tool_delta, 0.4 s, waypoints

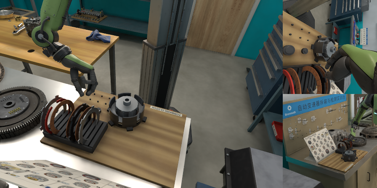R -176 444 494, 17 76 -63, 87 19 46, 7, tips 15 36 125, 24 58 126, 7 58 125, -10 40 66. Base. Camera 617, 5 66 75, 100 -7 0

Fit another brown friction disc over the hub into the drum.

R478474498502534539499t500500500i500500500m500500500r500500500 B500500500
